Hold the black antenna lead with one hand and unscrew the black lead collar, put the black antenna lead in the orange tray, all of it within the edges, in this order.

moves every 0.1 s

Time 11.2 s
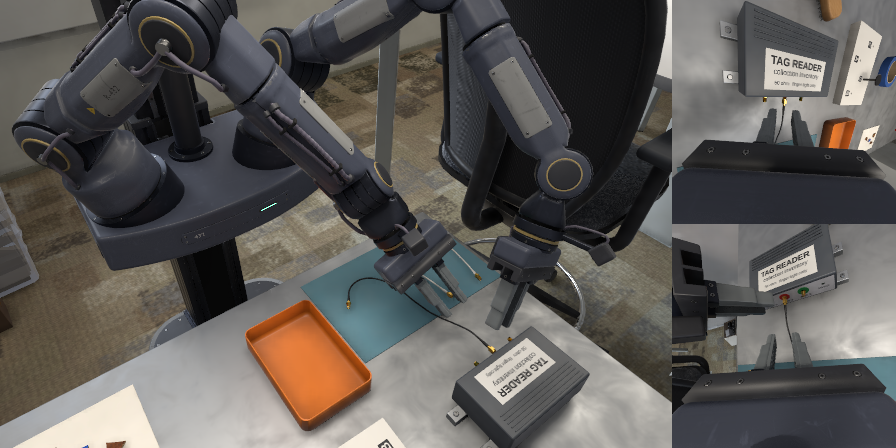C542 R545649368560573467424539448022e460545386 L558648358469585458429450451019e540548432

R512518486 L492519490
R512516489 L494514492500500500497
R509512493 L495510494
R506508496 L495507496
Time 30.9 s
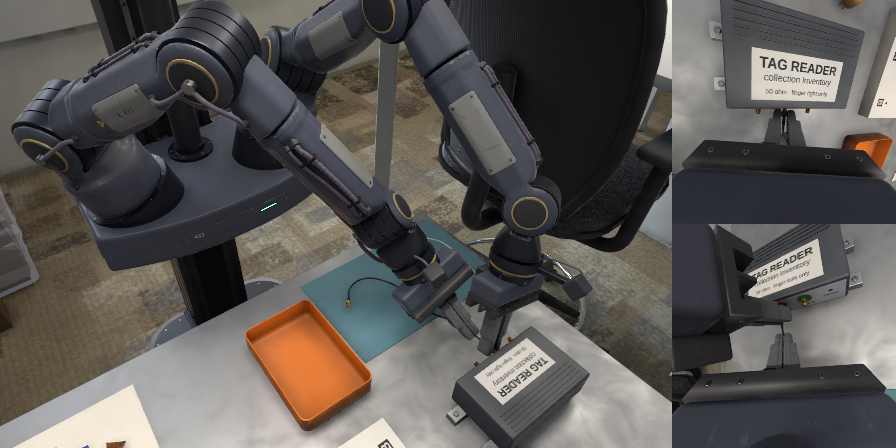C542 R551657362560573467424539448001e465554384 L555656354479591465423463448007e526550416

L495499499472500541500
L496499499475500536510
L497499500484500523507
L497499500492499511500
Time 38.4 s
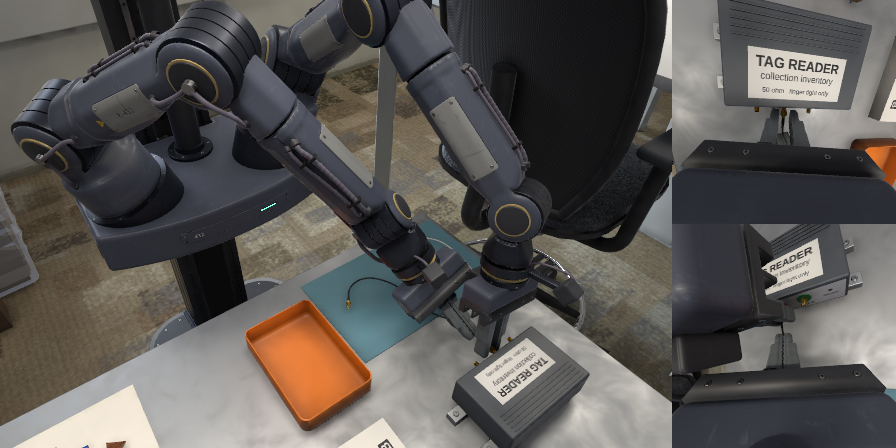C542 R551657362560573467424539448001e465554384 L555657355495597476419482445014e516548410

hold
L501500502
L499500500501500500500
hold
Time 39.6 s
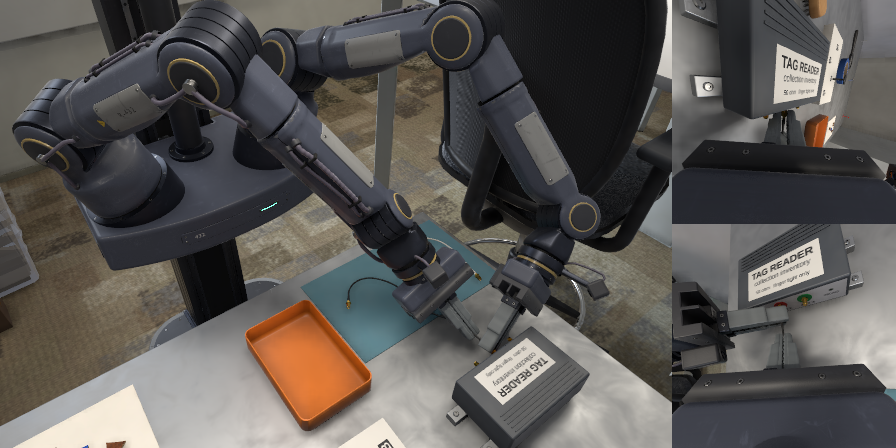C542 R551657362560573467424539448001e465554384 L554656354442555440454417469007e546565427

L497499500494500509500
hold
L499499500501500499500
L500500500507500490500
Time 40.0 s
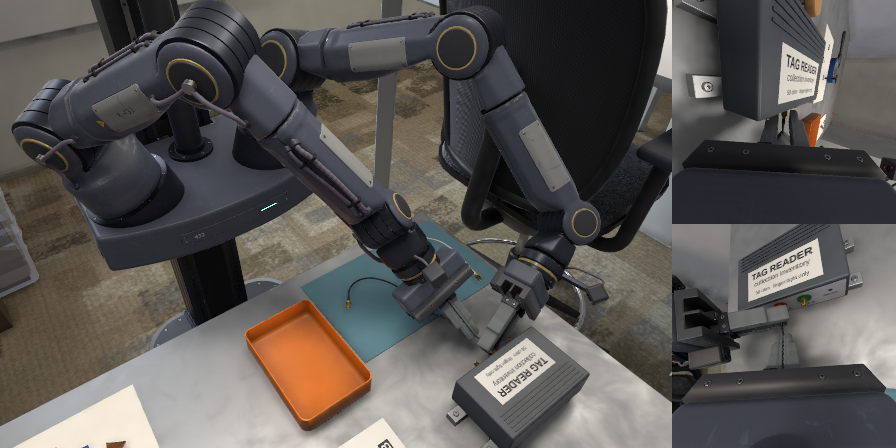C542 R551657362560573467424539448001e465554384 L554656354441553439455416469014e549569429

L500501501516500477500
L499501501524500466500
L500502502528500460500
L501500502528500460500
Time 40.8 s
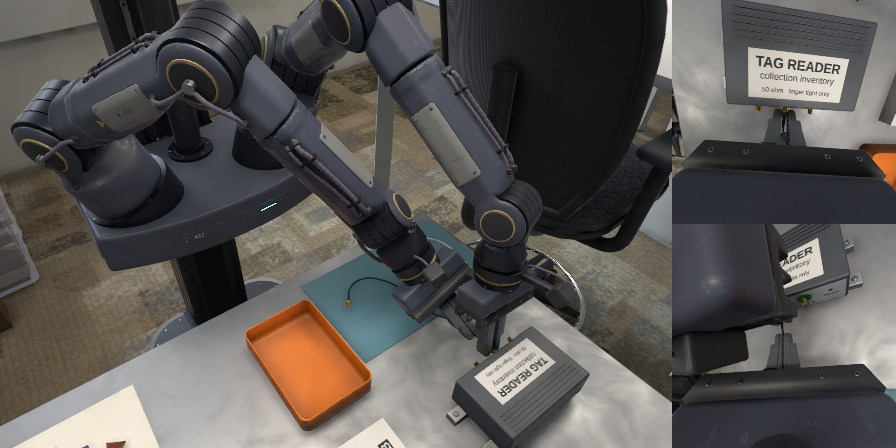C542 R551657362560573467424539448001e465554384 L555657355503598481418492444008e509548407

L499500500
L498501500494500509500
L497501500486500522500
L496501499478500533500
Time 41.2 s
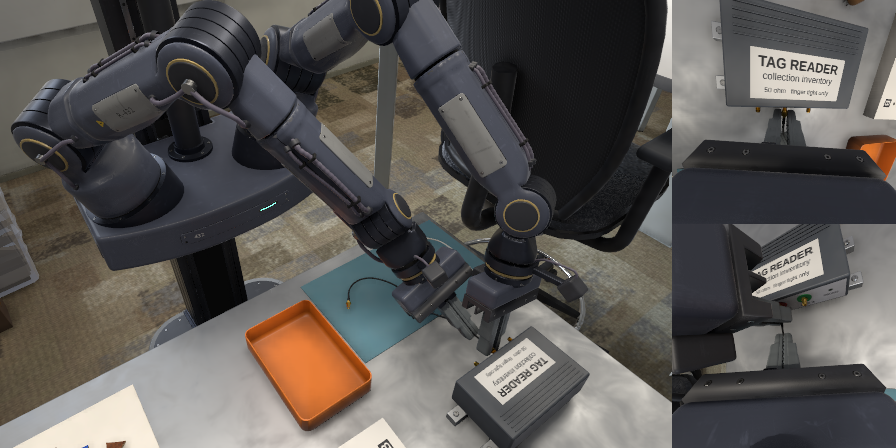C542 R551657362560573467424539448001e465554384 L555656355484594469421469447007e519548412

L495500499473500540500
L496499499473499539500
L496499499476499535510
L497499499483499523507
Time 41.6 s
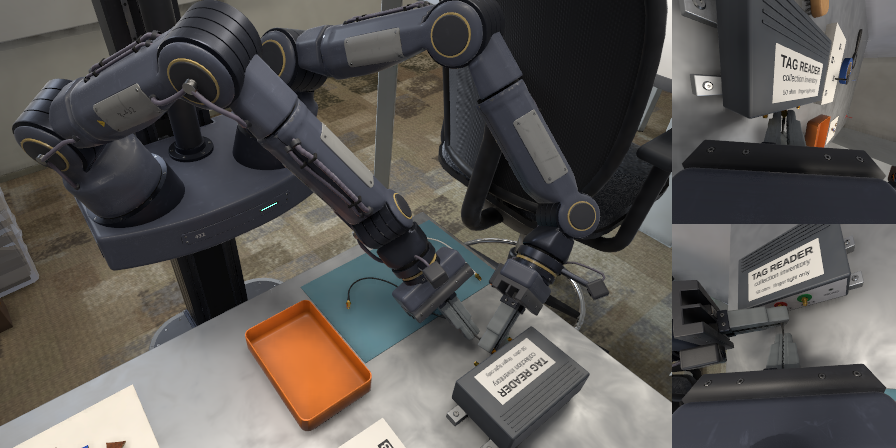C542 R551657362560573467424539448001e465554384 L554656354443557441452418468007e546564428

L498499499492500511500
hold
hold
hold
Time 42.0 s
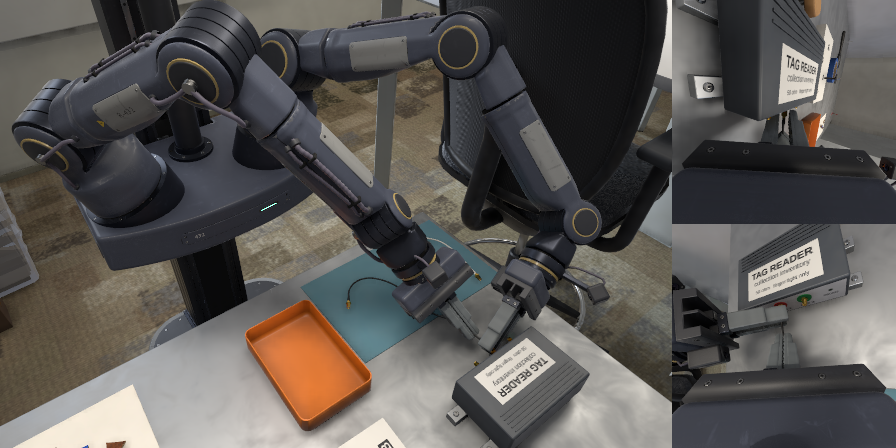C542 R551657362560573467424539448001e465554384 L554656354440552439456415470014e549570430

hold
L499500501505500492500
L499501501514500480500
R498499500 L498500500523500468500
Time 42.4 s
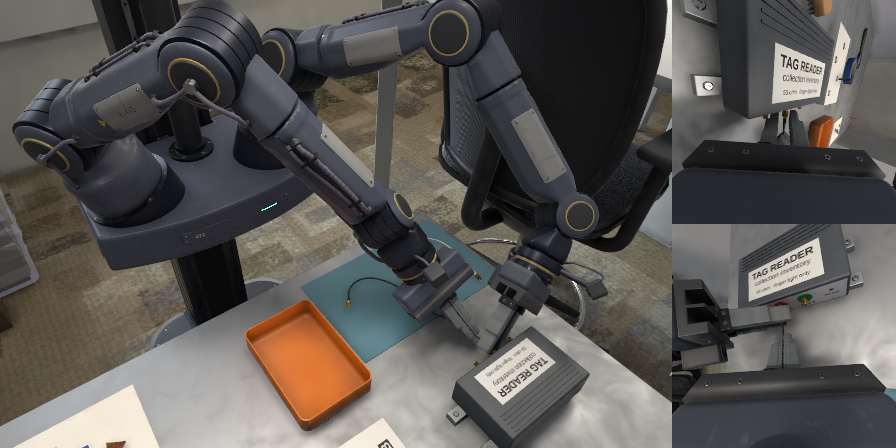C542 R551657362560573467424539448001e465554384 L554657354451569447442429461014e545563427

L499501502528500461500
L501500502528500459500e422464453
L502499502525500463500
L502498501518500473486
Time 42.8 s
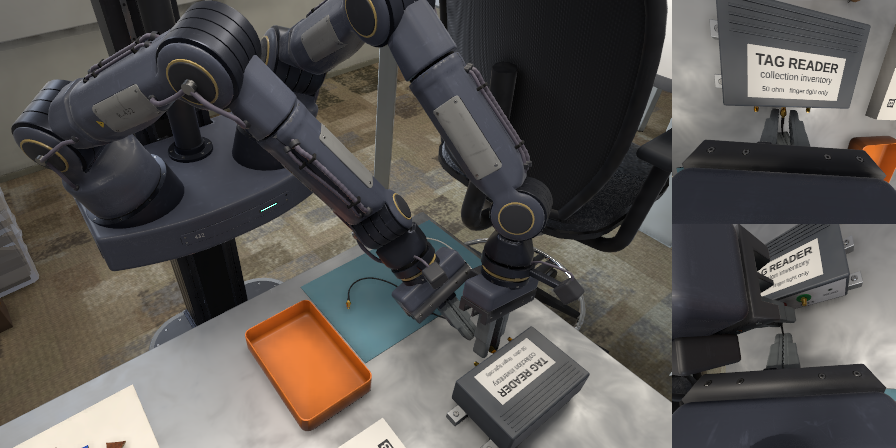C542 R551657362560573467424539448001e465554384 L555657355497597477418485445014e517548411

L502498501509500486500
hold
hold
hold
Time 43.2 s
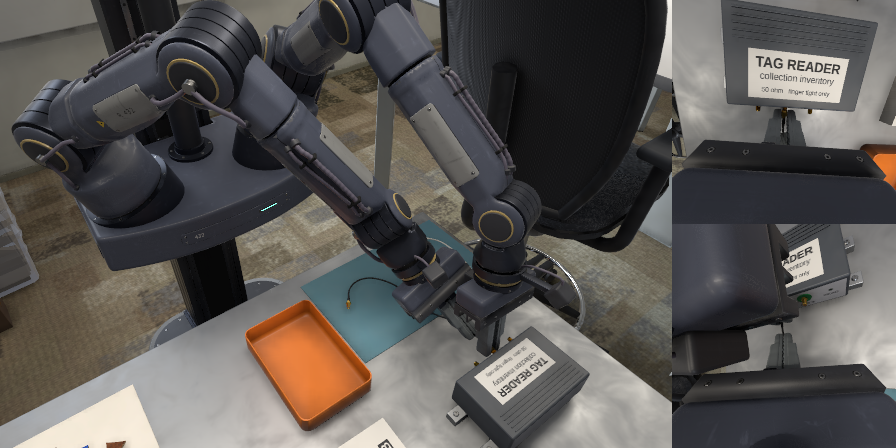C542 R551657362560573467424539448001e465554384 L555657355504598482417493444008e509548407

hold
L498501500496500507500
L496501500488500519500
R499500501 L495501500479500531500
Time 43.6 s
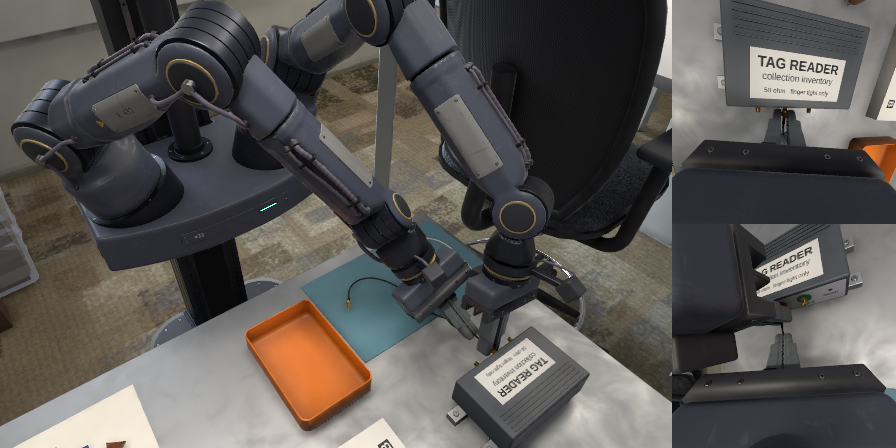C542 R551657362560573467424539448001e465554384 L555657355488595471420473446007e517548411

R498500502 L494501500474500539500
L494499500472500541500
L495499501475500536500
R497499501 L495498501482500526500
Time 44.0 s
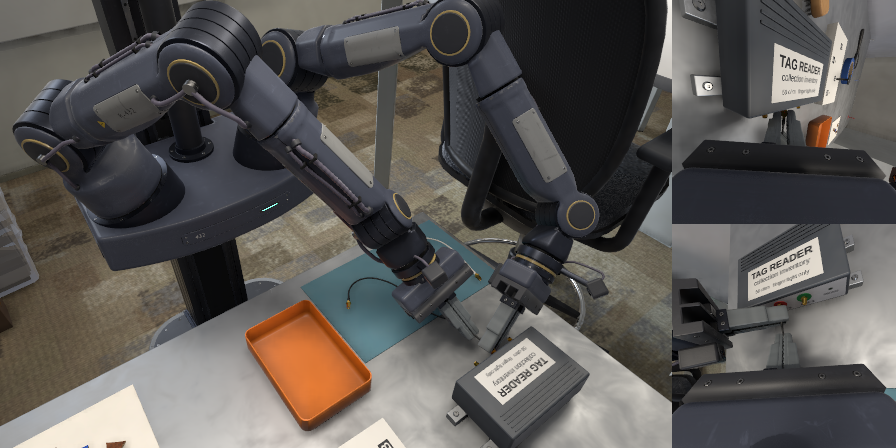C542 R551657362560573467424539448001e465554383 L554656354444559441450420467007e546563428

L496499501492500513500
L496499502498500504500
hold
hold
L499499501500500500500
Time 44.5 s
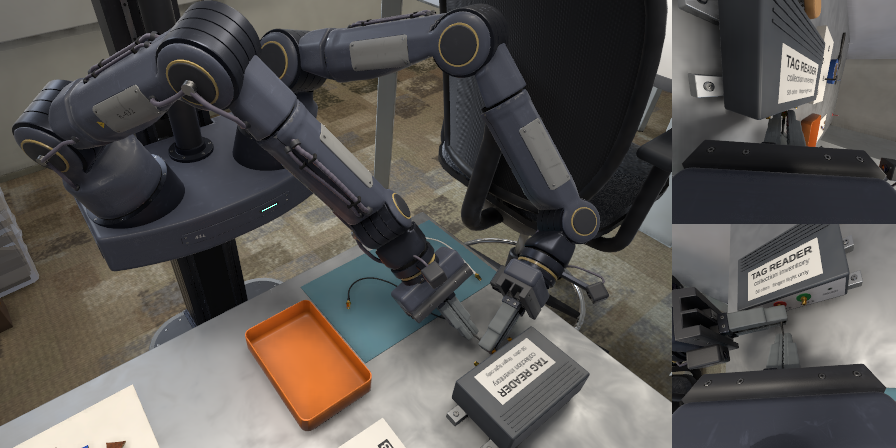C542 R551657362560573467424539448001e465554383 L554656354441553438456415470007e549569430

hold
hold
hold
L499499500
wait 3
L499499500500500500510
L499499500500500500507
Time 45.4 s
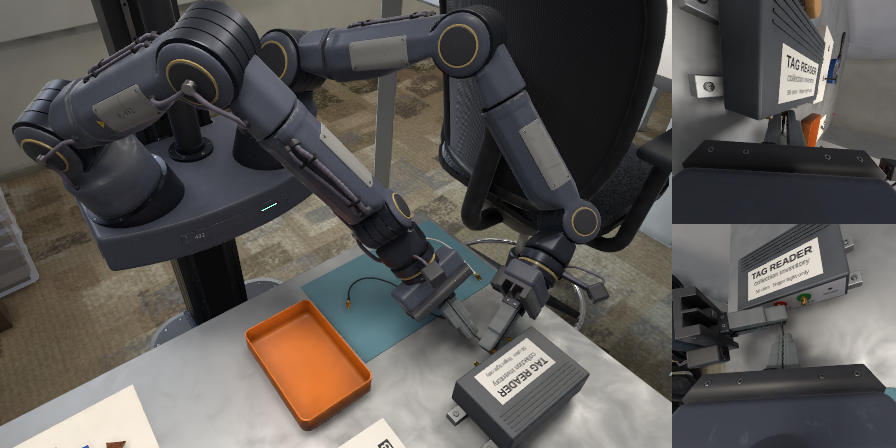C542 R551657362560572466424539448001e465554383 L554656354441552439456415470007e549569430

hold
hold
hold
hold
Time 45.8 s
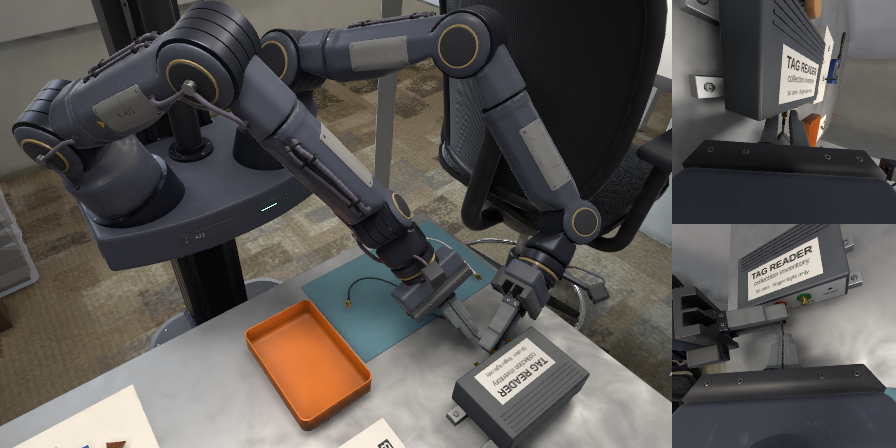C542 R551657362560572466424539448001e465554383 L554656354441552439456415470014e549569430

L498499501501500498500
R499499501 L498500501509500488500
R499499500 L498501501518501476500
L498501500525501465500
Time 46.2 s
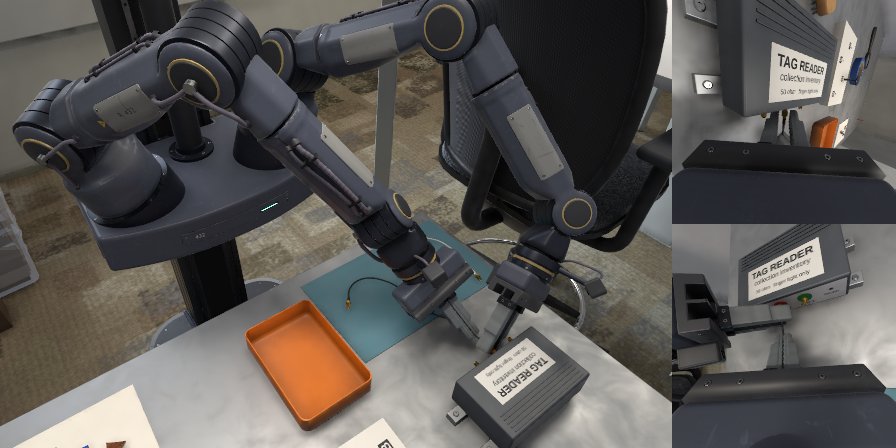C542 R551657363560573467424539448001e465554384 L554656354451569446443428461014e543561426

L500502502528500459500
L501499501527500459500
L502497501523500465486
L502498501515500479500
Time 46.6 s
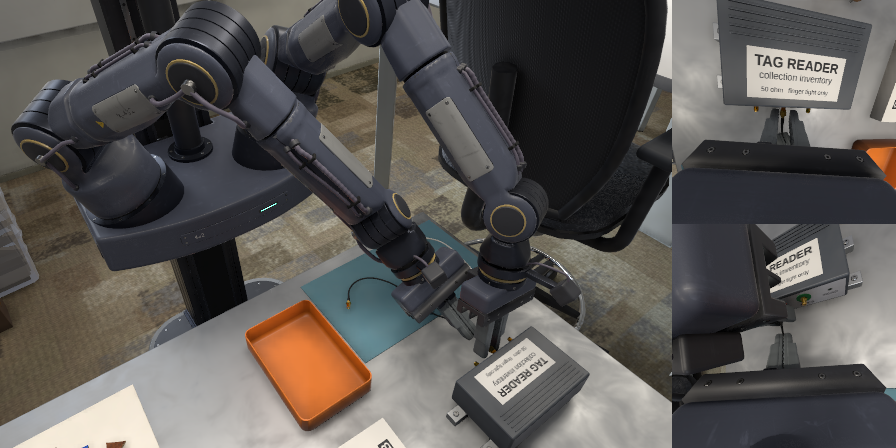C542 R551657362560573467424539448001e465554384 L555657355500598479418488444014e515548410

hold
L499499501502500498500
L499499500499500500500
L498500500492500511500
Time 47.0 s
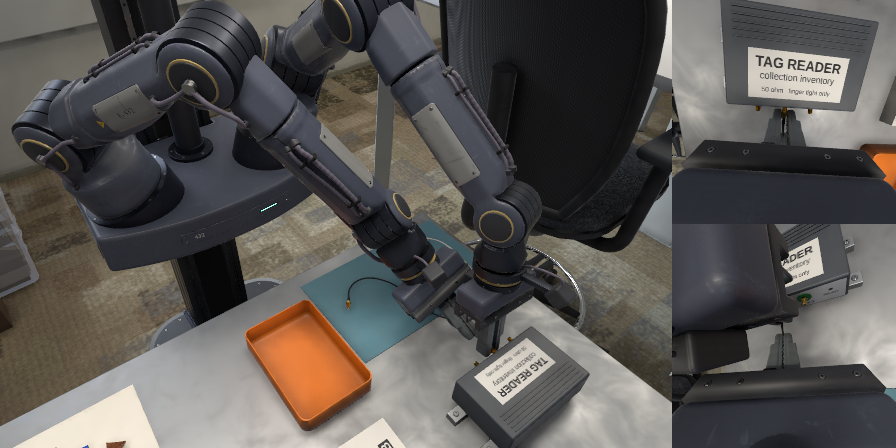C542 R551657362560573467424539448001e465554384 L555657355504598482418492444008e510548407

L497500500484500524500
L495500499476500536500e572520539
L495499499471500542500
L496498499472500539500
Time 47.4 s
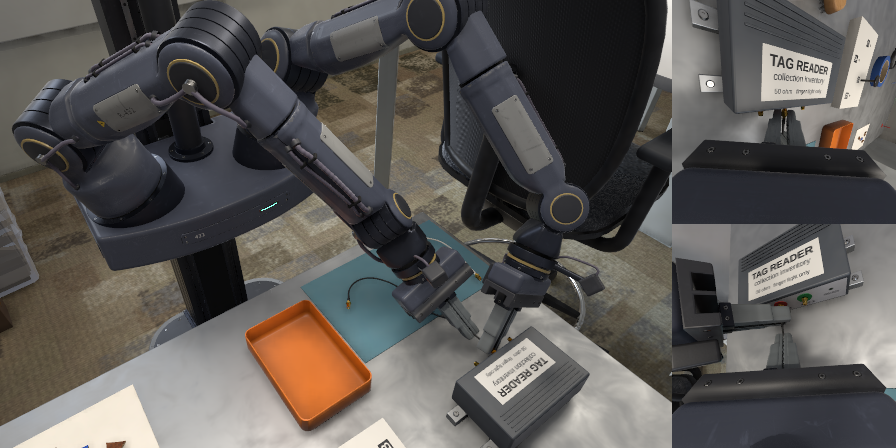C542 R551657362560573467424539448001e465554384 L554656354455573449438433458007e537555422

L497498499478499532510
L498498499487499519507
L498499500495500508500
hold
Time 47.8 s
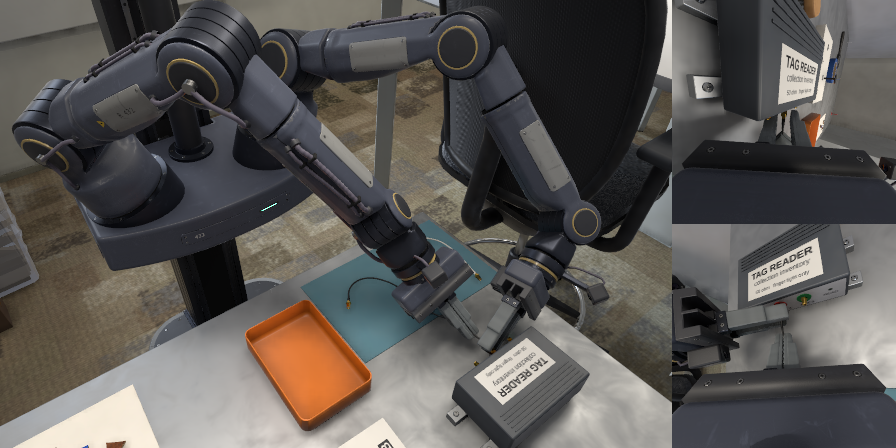C542 R551657362560573467424539448001e465554384 L554656354440552439456415471017e549569429

L498500500501500498500
L499500500508500488500
L499501501517500476500
L499501501524500466500
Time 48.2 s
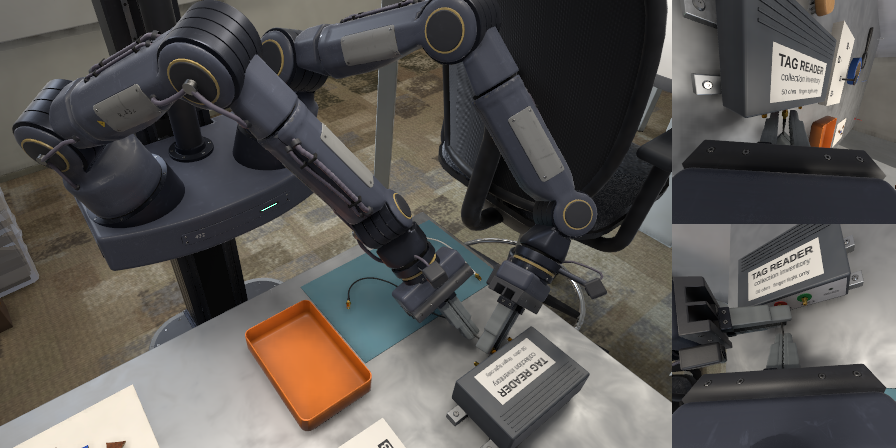C542 R551657362560573467424539448001e465554384 L554657354454572448439432459014e544562426

L500501502529500459500
L502500502528500460500
L502498501524500465486
L502498502515500477500
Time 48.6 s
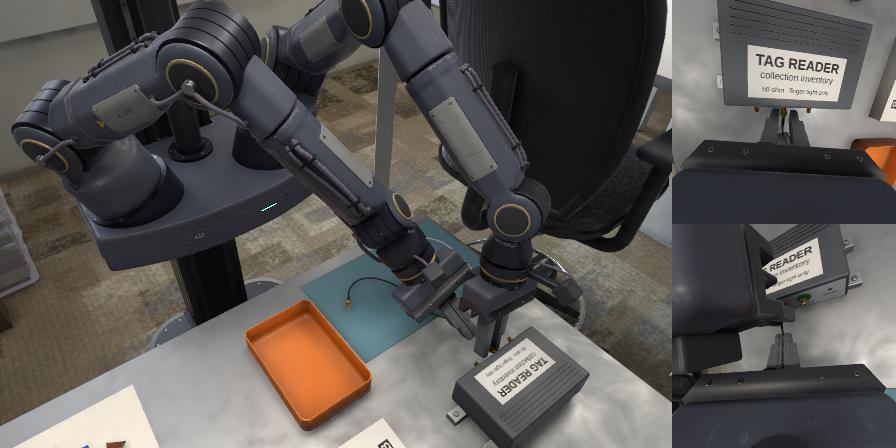C542 R551657362560573467424539448001e465554384 L555657355495597476419482445014e515548410

L500498501507500489500
hold
L499500500
hold
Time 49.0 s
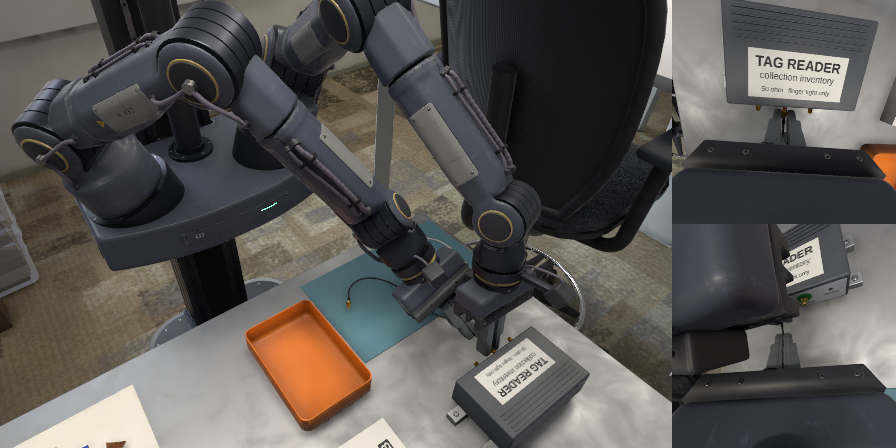C542 R551657362560573467424539448001e465554384 L555656355504598482417493444008e509548407

L499500500499500501500
L498501500493500510500
L497501499485500523500
L495501499477500534500
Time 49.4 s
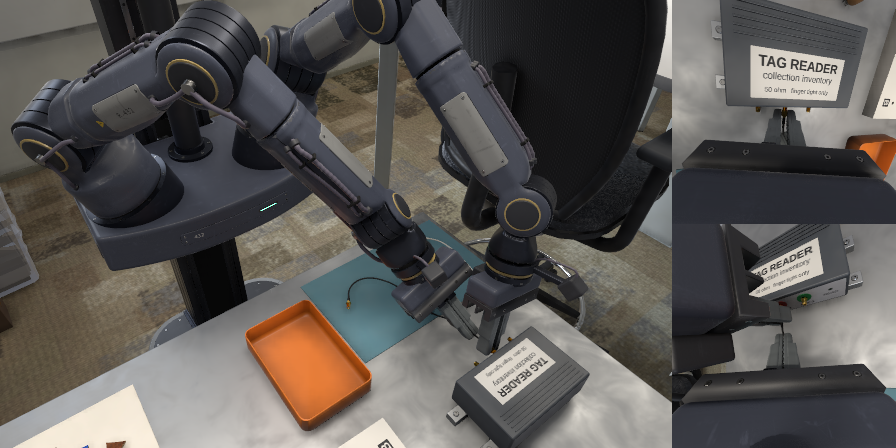C542 R551657362560573467424539448001e465554384 L555656355484594469421469447007e519548412

L495500499472500541500
L496499499472500540500
L496499499476500535510
L497499499485499522507
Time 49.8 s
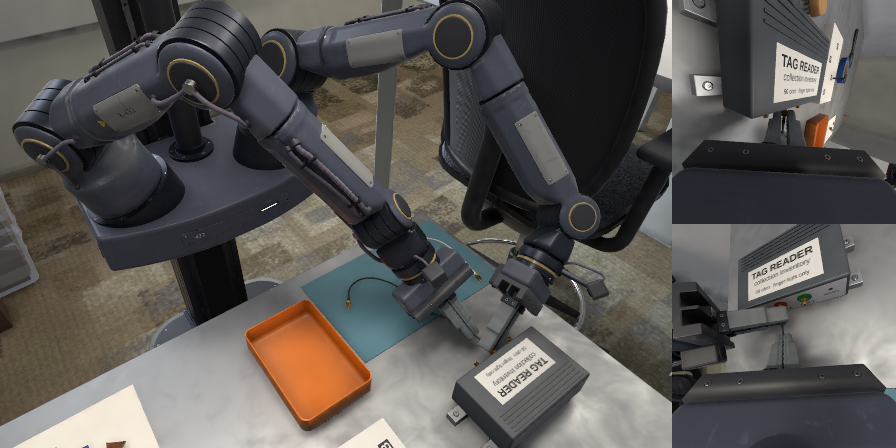C542 R551657362560573467424539448001e465554384 L554656354442556440453418468007e547565428

L498499499494499509500
hold
hold
hold
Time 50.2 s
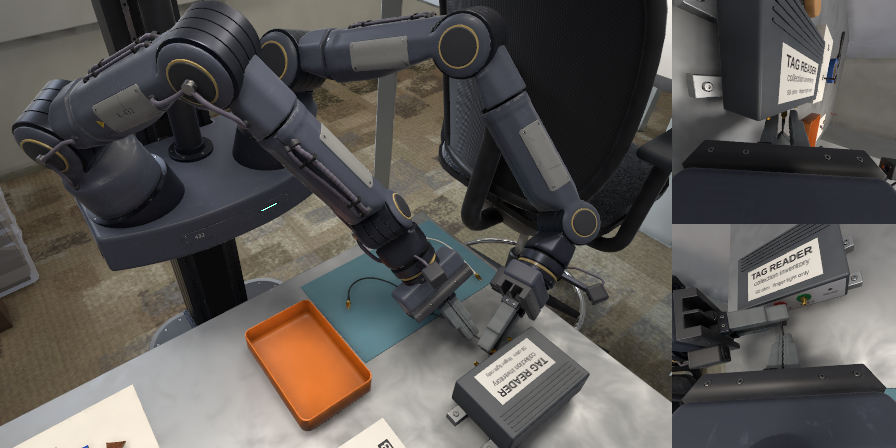C542 R551657362560573467424539448001e465554384 L554656354441552439456415470014e550570430

hold
L498500501506500491500
L499501501515500479500
L498501501523501467500
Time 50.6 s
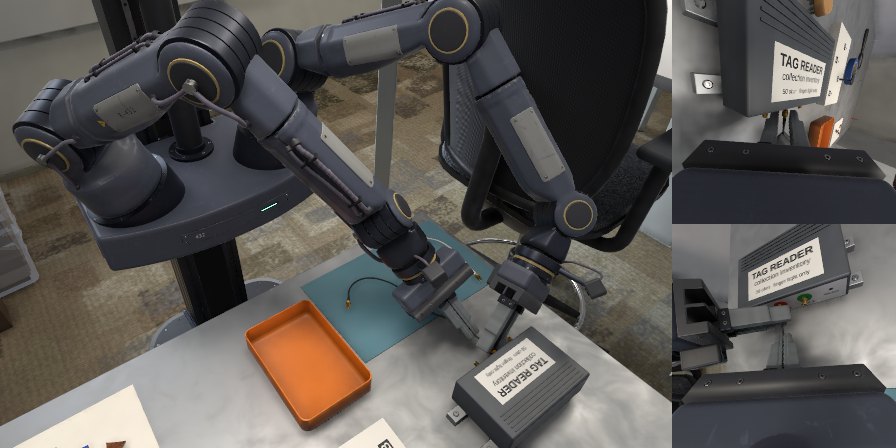C542 R551657362560573467424539448001e465554384 L554656354452570447442429460014e545563427

L500502502528501460500
L501500502529500459500
L502498501525499464486
L502498501517500475500
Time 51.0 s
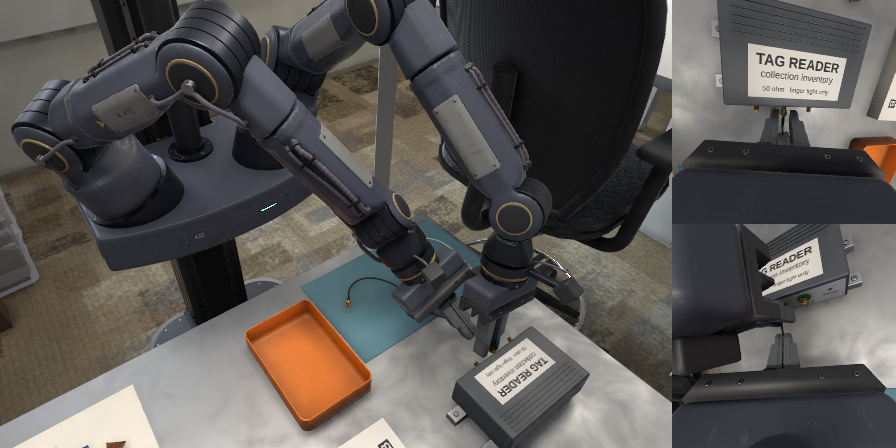C542 R551657362560573467424539448001e465554384 L555657355498598478418486444014e517548411

L501498501508500487500
hold
hold
L498500500495500508500
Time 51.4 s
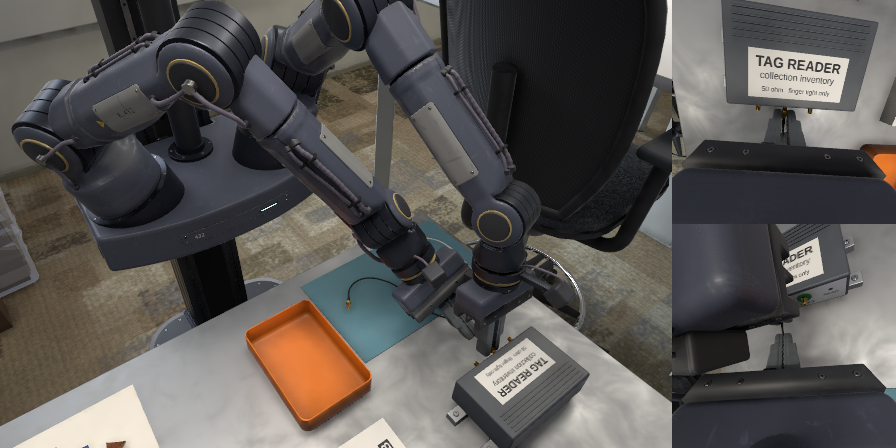C542 R551657362560573467424539448001e465554384 L555657355504598482418493444008e510548407

L497501500487500520500
L495501499478500533500e568516536
L495500499472500541500e574535539
L496499499472500541500e567549536
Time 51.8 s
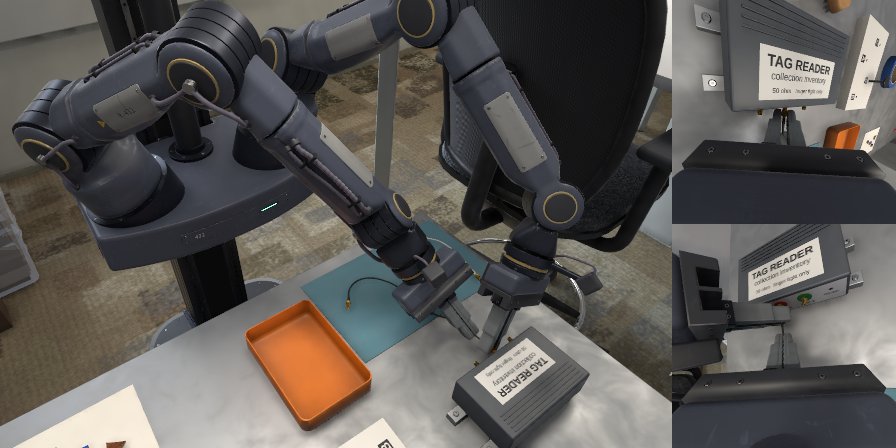C542 R551657363560573467424539448001e465554384 L555656355466583456430446453007e534553420

L496498499475500536510
L497498499483500523507
L498499500493500510500
hold
